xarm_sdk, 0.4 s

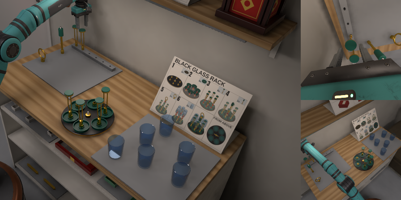R 962 -77 189, 0 0 -100, -97 26 0, 50. Base. Camera -449 -1083 1064, 73 27 -63, 42 -90 11
arm.set_servo_cartesian([962.0, -76.7, 189.4, 179.8, 0.0, -104.8])
arm.set_gripper_position(383)
base.move(0.0, 0.0, 0.0)

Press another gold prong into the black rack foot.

arm.set_servo_cartesian([962.1, -77.0, 163.4, 179.8, 0.0, -104.8])
base.move(0.0, -0.1, 0.0)
